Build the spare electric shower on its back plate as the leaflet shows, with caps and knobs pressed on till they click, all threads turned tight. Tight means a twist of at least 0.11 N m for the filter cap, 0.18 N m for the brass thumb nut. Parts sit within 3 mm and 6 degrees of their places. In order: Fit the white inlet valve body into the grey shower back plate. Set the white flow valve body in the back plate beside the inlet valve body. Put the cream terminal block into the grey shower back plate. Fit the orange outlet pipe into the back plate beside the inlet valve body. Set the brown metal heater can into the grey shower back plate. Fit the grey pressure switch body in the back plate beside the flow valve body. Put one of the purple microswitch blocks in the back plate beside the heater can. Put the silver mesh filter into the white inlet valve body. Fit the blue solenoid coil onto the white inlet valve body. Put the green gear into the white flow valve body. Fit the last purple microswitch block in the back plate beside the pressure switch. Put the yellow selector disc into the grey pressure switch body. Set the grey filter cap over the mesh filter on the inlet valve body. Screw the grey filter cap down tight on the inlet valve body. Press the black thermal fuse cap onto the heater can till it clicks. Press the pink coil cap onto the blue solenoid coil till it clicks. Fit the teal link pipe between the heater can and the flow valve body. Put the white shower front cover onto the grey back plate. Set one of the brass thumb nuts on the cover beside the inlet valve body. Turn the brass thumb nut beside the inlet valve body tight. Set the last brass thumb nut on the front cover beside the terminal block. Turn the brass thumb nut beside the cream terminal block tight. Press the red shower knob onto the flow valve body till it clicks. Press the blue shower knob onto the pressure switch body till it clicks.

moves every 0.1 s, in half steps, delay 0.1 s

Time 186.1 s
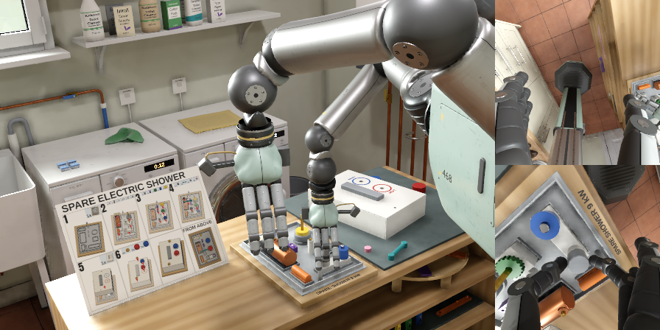C523 R537708581500599485499485401030t500476644i523583643m500524646r477583643e586587618 L498618465500600500484500599126t500576645i523426647m500426647r477426647e549530408

R502496499498478501500i500512492m500501500r500512492
R502494499498438501500i500512492m500501500r500515490
R499494498500410500500t500498500i500511492r500513490
R499496496500400500500t500499501i500510492r500509493
R499498498500400500500r500505495
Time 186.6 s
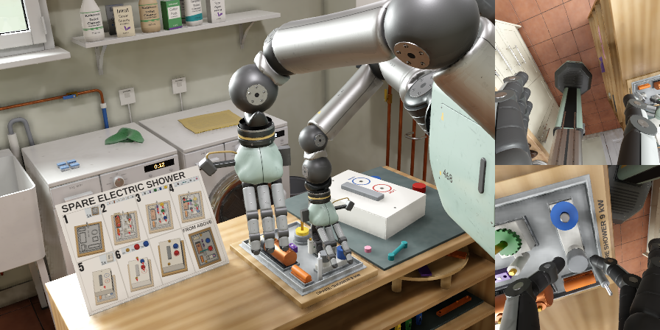C523 R537708581507599486546484413035t500473644i523596634m500525646r477598633e583588618 L498618465499600500484500599126t500576645i523426647m500426647r477426647e549530408

R501498497500402500500i500505496m500501500r500503497
R500496496500400500500
R500498496500400500500
R502498495500400500500
R503498497501398502500r500501500
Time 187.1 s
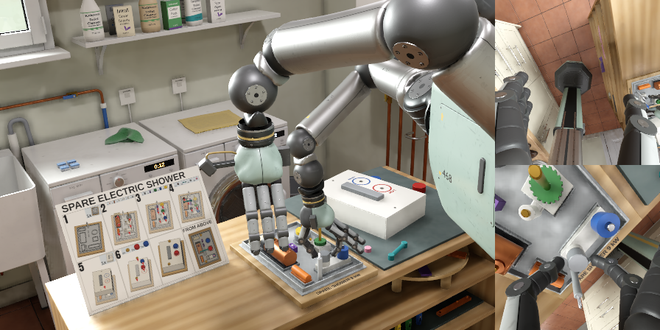C523 R537708581516599496598484486036t500472645i523603629m500526646r477602629e576593617 L498618465500600500484500599126t500576645i523426647m500426647r477426647e549530408

R503498497501402502500
R503498497502400499500
R503498497502424499500t500504500m500497501
R503498497500462500500t500506500m500496501
Rm500495500
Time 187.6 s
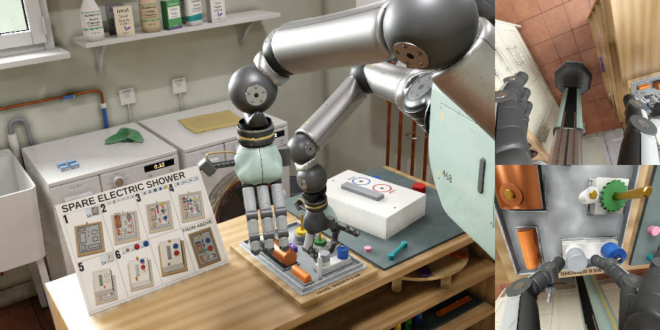C523 R537708581513599509579485559035t500473645i523603629m500526646r477603629e572596617 L498618465500600500484500599126t500576645i523426647m500426647r477426647e549530408

Rt500502500m500497500
Rt500504499i500499501m500494498r500499501
Rt500508497i500497503m500487496r500496503
Rt500513495i500493506m500481492r500494505
Ri500492506m500482493r500494505
R502500499500504500500t500513495i500493506m500481493r500494505
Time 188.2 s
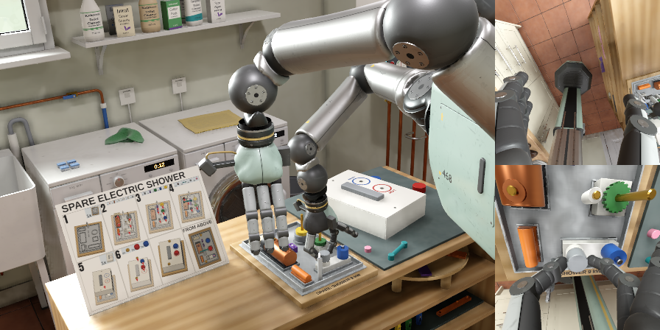C523 R537708581513599509577485562024t500478645i523600632m500520646r477599632e573596617 L498618465500600500484500599126t500576645i523426647m500426647r477426647e549530408

R502502499500508500500t500513496i500494505r500494505
R502502499501532502500i500493504r500493505
R502502499501566502500i500495504r500493505
R503502501500590500500
R503500501500598500500
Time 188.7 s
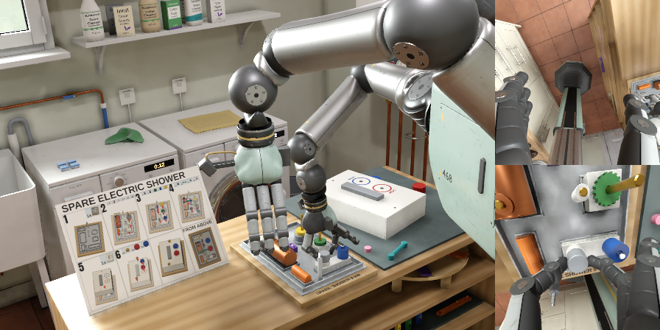C523 R537708581514599506590485541023t500479644i523587641m500520646r477590639e573596617 L498618465500600500484500599126t500576645i523426647m500426647r477426647e549530408

R503502501500600500500
R503502501500598500500
R504500500500598500500e523492504 Le498502505
R504502500500602500500
R504502500500604500500
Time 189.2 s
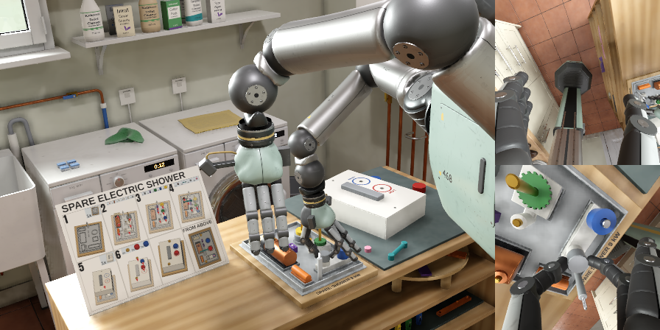C523 R537708581514599493588484455023t500479644i523587642m500520646r477588641e577592618 L498618465500600500484500599126t500576645i523426647m500426647r477426647e549530408

R504502500500600500500
R504502499500600500500t500506498i500501499m500490497
R504502499500598500500t500499500i500501500m500499500
R504502499498576501500m500501500
R503502497498538501500t500499500i500501499
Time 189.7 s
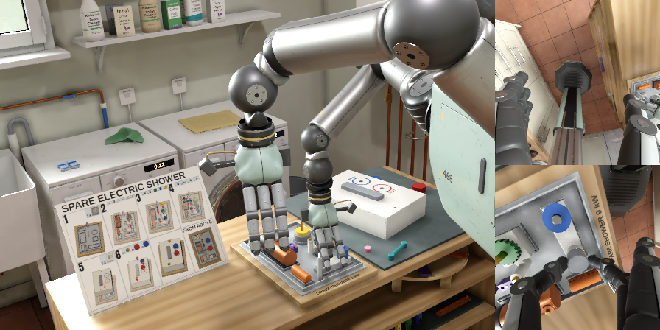C523 R537708581503599485515484402024t500479644i523585642m500521646r477588641e585588618 L498618465500600500484500599126t500576645i523426647m500426647r477426647e549530408

R503500497t500499500
Rt500499500m500501500
Rt500496500m500503500
Rt500496500m500504500
Rm500502500
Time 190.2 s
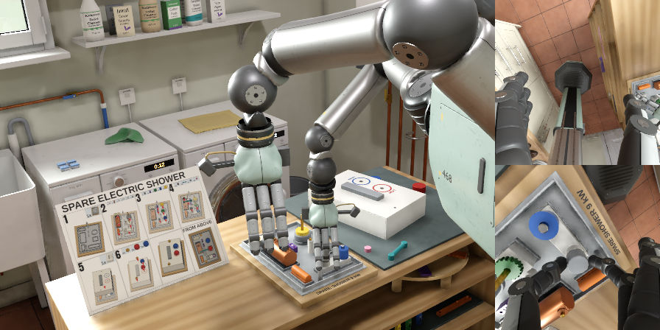C523 R537709581500599484499484401029t500476644i523586641m500523646r477588641e586587618 L498618465500600500484500599126t500576645i523426647m500426647r477426647e549530408

R502496499503480501500i500507496m500501500r500507495
R500492500503444501500i500512492r500511492
R500492500503420501500t500499500i500511492m500501500
R499496498500412500500i500508493r500509493
R501498497500412500500i500507494
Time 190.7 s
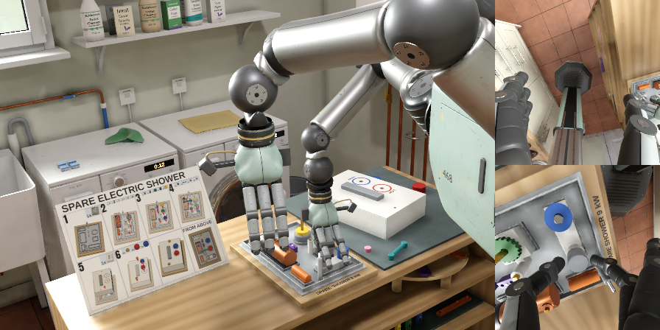C523 R537708581505599486534485407035t500473644i523595635m500525646r477596635e584588618 L498618465500600500484500599126t500576645i523426647m500426647r477426647e549530408

R501498497500412500500r500504496
R501498497502412499500r500503497
R500498496503412501500r500503497
R503498497500410500500
R503498497500408500500
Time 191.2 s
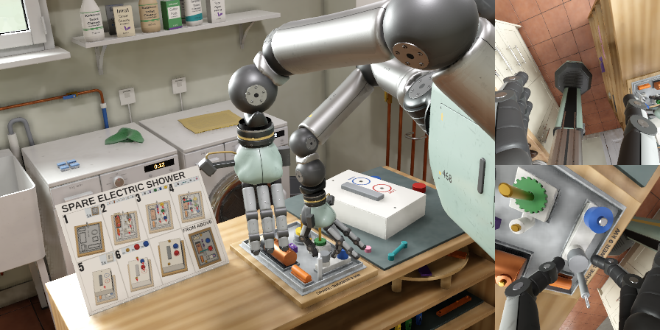C523 R537708581513599494592485463036t500473644i523602629m500526646r477599632e577592618 L498618465500600500484500599126t500576645i523426647m500426647r477426647e549530408

R501498497500430500500t500503500m500497500
R501498497500466500500t500504500m500496500
Rm500496500
Rt500504500m500496500
Rt500500501m500499500r500503497
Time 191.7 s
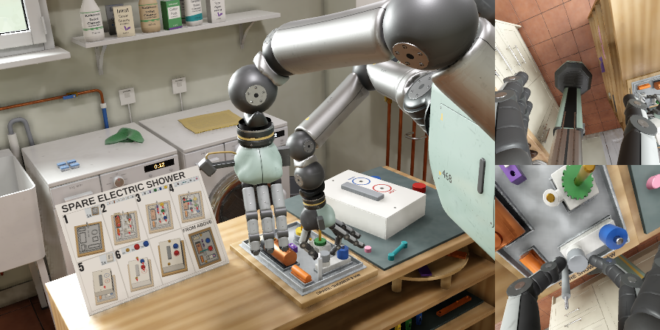C523 R537708581515599500598485511030t500476644i523602629m500523646r477599632e575594617 L498618465500600500484500599126t500576645i523426647m500426647r477426647e549530408

Rt500504499i500498501m500493498r500502498
Rt500509497i500495504m500487495r500499501
Rt500512495i500494505m500481493r500496503
R501500497501504502500t500512496i500494505m500483494r500494504
R501502497501508502500i500494505m500482494r500494505
R502502499500532500500i500493505r500493504
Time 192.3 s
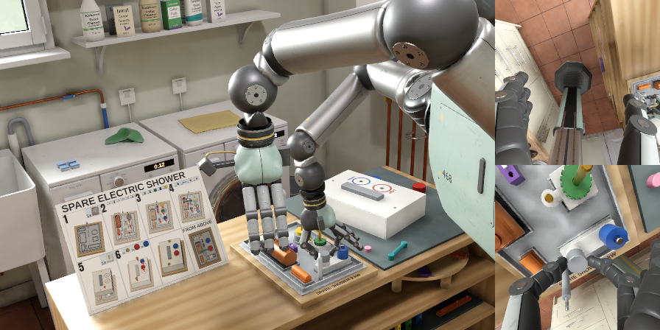C523 R537708581514599500599486509024t500478644i523596635m500520645r477594636e575594617 L498618465500600500484500599126t500576645i523426647m500426647r477426647e549530408

R502502499500566500500i500493504r500493504
R503502501500590500500i500493504r500493504
R503500501500598500500i500493504r500493504e523490504 Le498502505
R504500500500600500500i500493504r500493504
R502502499500600500500i500493504r500494503
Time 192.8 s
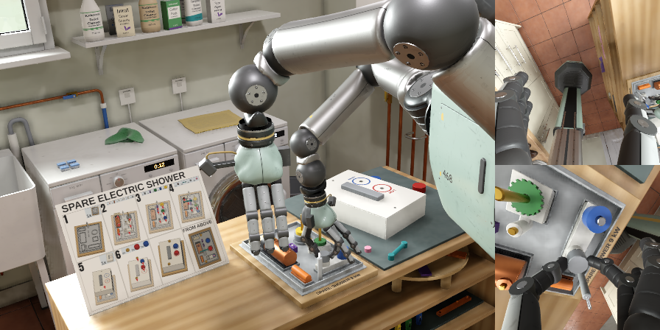C523 R537708581512599491582485444023t500479644i523586641m500520646r477584642e578592618 L498618465500600500484500599126t500576645i523426647m500426647r477426647e549530408

R504502499500600500500t500505499i500499501m500491498r500499500
R504500499501600502500t500499500i500504498m500499500r500504498
R504502499501578502500i500505497m500501500
R502502499500538500500t500499500
Rt500499500
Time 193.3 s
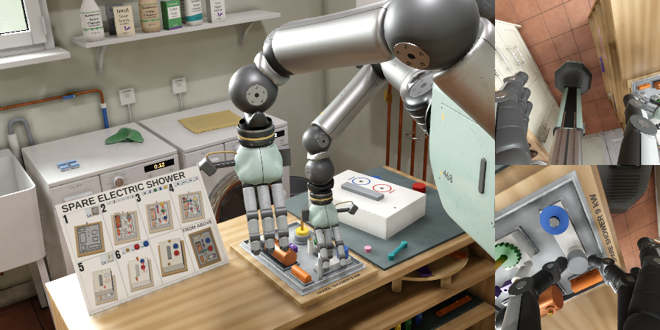C523 R537709581502599486517485402027t500478644i523586641m500522646r477584642e585588618 L498618465500600500484500599126t500576645i523426647m500426647r477426647e549530408

Rt500498500m500500499
Rt500497500m500502500
Rm500502500
Rm500502500
hold
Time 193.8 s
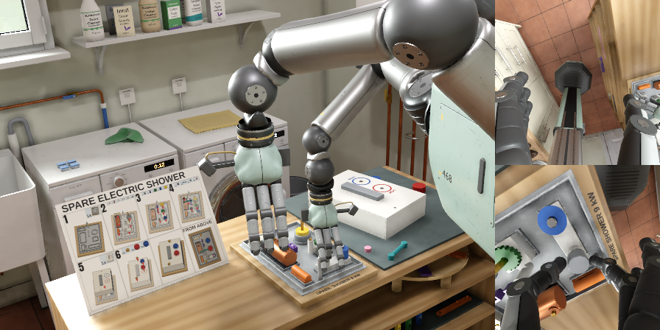C523 R537709581502599485515485402031t500475644i523587640m500524646r477585642e585588618 L498618465500600500484500599126t500576645i523426647m500426647r477426647e549530408

R503496497498476501500t500499500i500507496m500501500r500507495
R501492497498436501500t500498501i500511493r500512492
R500492496500406500500i500512492m500501501r500513491
R500496496500394500500i500509493r500510493
R502498495505396507500t500499500i500506495r500507494
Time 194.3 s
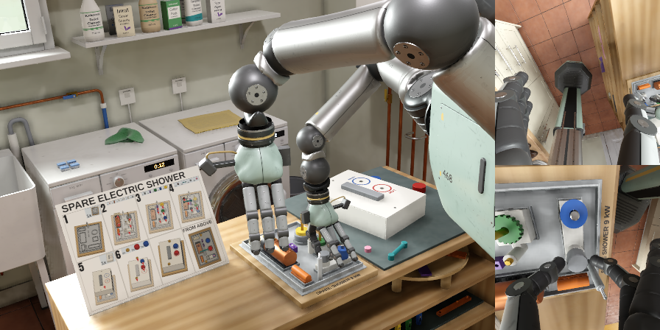C523 R537708581509599487561484422035t500473645i523598633m500526646r477596634e582589618 L498618465500600500484500599126t500576645i523426647m500426647r477426647e549530408

R505498496512396521500t500499500r500505496
R507496495514420525500t500504500m500497500e518492504
R507496497507460514500t500505500m500495500e513498501
Ri500501499m500495500
Rt500501500m500495500
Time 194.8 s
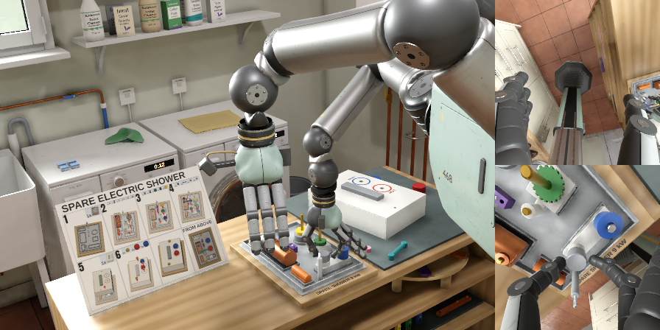C523 R538708581500600499597499477030t500475645i523602630m500523647r477603629e583589618 L498618465499600500484500599126t500576645i523426647m500426647r477426647e549530408

Rm500498500
Rt500508498i500499500m500488496r500499501
Rt500516494i500497503m500477490r500496504
Rt500522491i500494505m500469485r500493506
R504500499500504500500i500494505r500492506
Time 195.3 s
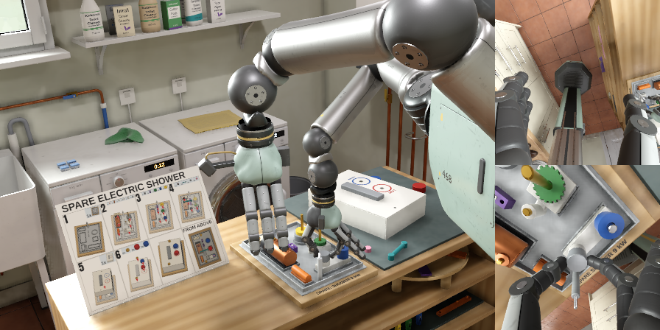C523 R537708581501600499597499477024t500478644i523598633m500520646r477600631e583589618 L498618465500600500484500599126t500576645i523426647m500426647r477426647e549530408

R502502499500508500500i500493505r500493505
R501504497500514500500i500494504r500494505
R501502497501518502500i500496503r500493504
R504502499501534502500i500495503r500493504
R504502499500558500500i500495503r500493504
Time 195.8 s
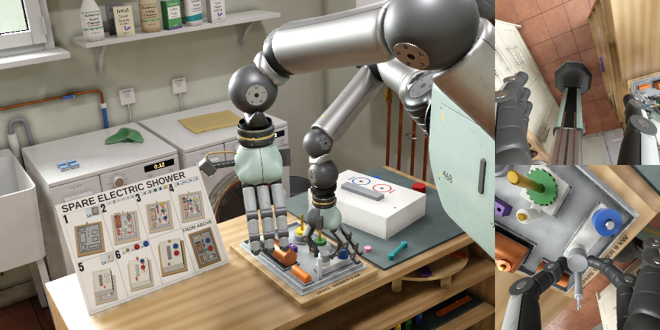C523 R537708581500600499593500464023t500479644i523591639m500519646r477589639e582589618 L498618465500600500484500599126t500576645i523426647m500426647r477426647e549530408

R504502499499564498500i500497501r500493504
R504502499500556500500i500497501r500493504
R503500497500538500500i500496502
Ri500494503
R501500497500504500500
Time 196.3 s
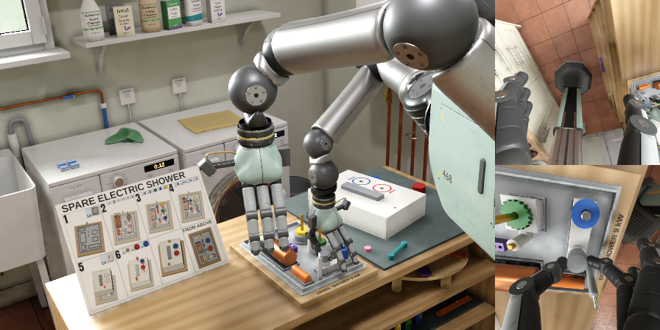C523 R537709581500600499570499428023t500479644i523584642m500519645r477581644e582589618 L498618465500600500484500599126t500576645i523426647m500426647r477426647e549530408

hold
Ri500497501m500471487r500499500
hold
hold
Rr500499500
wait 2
R502500499500530500500
R502500499500554500500
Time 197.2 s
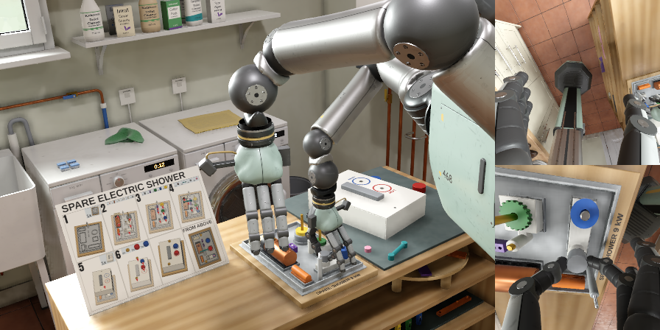C523 R537709581500600499567499426022t500479644i523578645m500519645r477578645e582589618 L498618465500600500484500599126t500576645i523426647m500426647r477426647e549530408

R501498497501554502500
R501498497501540502500
R502498499500522500500
hold
hold
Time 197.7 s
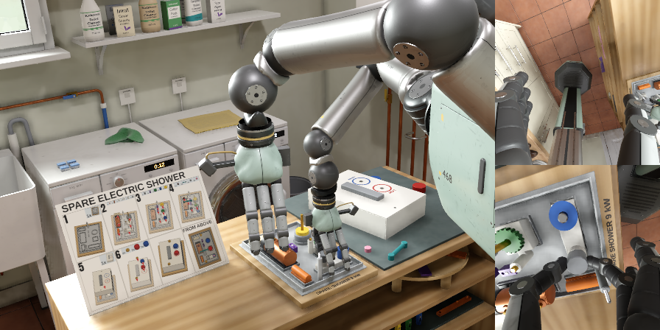C523 R537709581500600498537498407022t500479644i523578645m500518645r477578645e582589618 L498618465500600500484500599126t500576645i523426647m500426647r477426647e549530408

R502496499503502501500
hold
hold
hold
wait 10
R501498497500522500500
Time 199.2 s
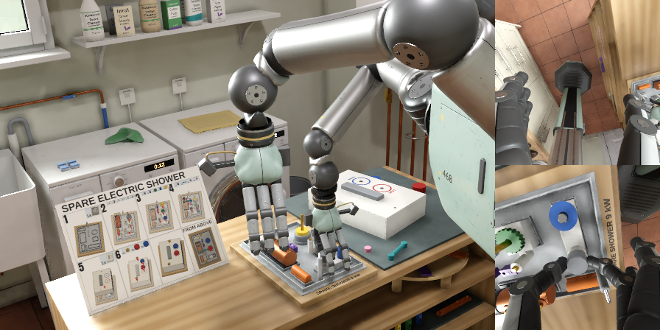C523 R537709581500600499537499407022t500479644i523578645m500518645r477578645e582589618 L498618465500600500484500599126t500576645i523426647m500426647r477426647e549530408

R501498497500540500500
R502498499500540500500
R502498499501530502500
R504498499503518501500
R504498499502508499500
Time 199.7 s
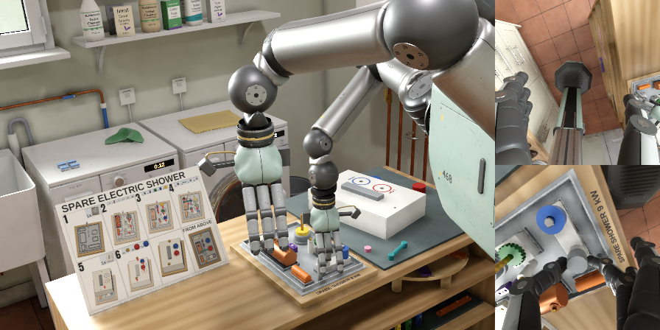C523 R537709581500600499512499401022t500479644i523578645m500519646r477578645e582589618 L498618465500600500484500599126t500576645i523426647m500426647r477426647e549530408

hold
hold
hold
hold
R504498500
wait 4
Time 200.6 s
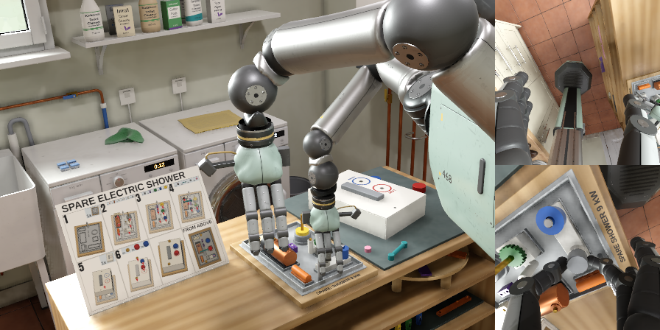C523 R537709581500600499511499401023t500479644i523578645m500519646r477578645e582589618 L498618465500600500484500599126t500576645i523426647m500426647r477426647e549530408

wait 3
Rt500511496m500483494
Rt500501500m500498500
Rt500499500m500501500
hold
Rt500499500
Rm500500499
Rt500496500m500503500
Rm500503500
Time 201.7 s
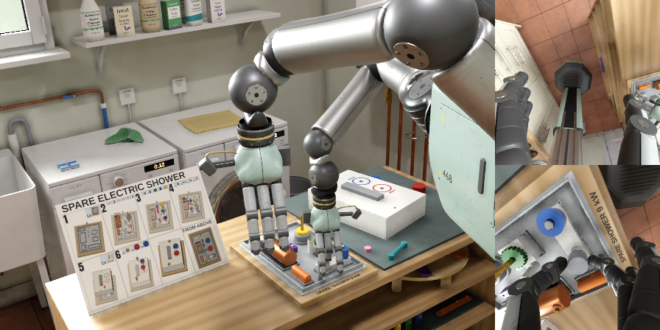C523 R538709581500600499510499400027t500477644i523578645m500522646r477578645e582589618 L498618465500600500484500599126t500576645i523426647m500426647r477426647e549530408

hold
Ri500511494m500502500r500511494
R502486499t500499500i500517491m500502500r500517491
R502464499i500516490e520492503
R502440510t500499500i500513491r500512492
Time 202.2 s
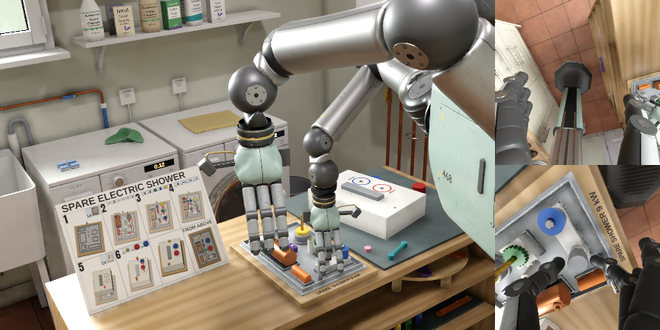C523 R537707581500600499509499400035t500473644i523590639m500526646r477590639e582589618 L498618465500600500484500599126t500576645i523426647m500426647r477426647e549530408

R501420532498496501500i500509492r500510492
R502424563498492501500t500501500i500508494m500499500r500508493
R501452596499488498500t500507499i500502498m500489498r500503498
R501480617499486498500t500500501i500502498m500500501r500503498
R499498629497486499500t500508498i500498502m500489497r500499501e518490497
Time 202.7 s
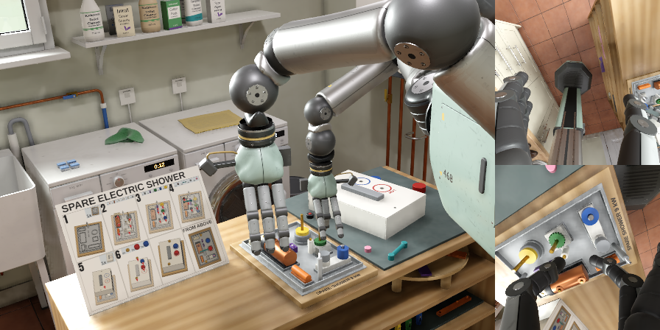C523 R537691598500600498516498401029t500475644i523601631m500522645r477601630e596581618 L498618465499600500484500599126t500576645i523426647m500426647r477426647e549530408

R499506629498486501500t500498501i500502498m500504501r500501499e508498499
R499508624500486500500e490504502
R502506627502486499500t500496501r500503497e475510503
R500506626500486500500r500503497
R499508624500484500500
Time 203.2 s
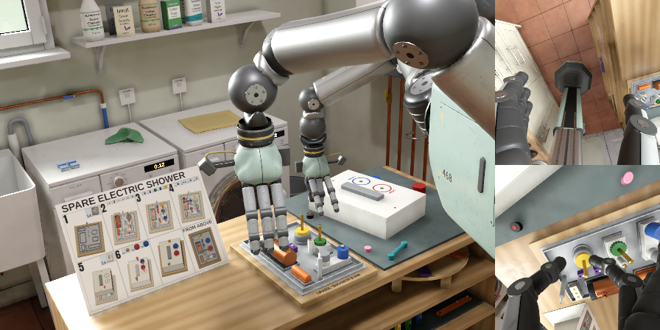C523 R536693630501600497528496404031t500475645i523602629m500524646r477600631e597580618 L498618465499600500484500599126t500576645i523426647m500426647r477426647e549530408

R500510626500484500500r500504497
R499516613501488502500
R499522596501490502500r500502498
R500526570502492499500
R501532538502496499500
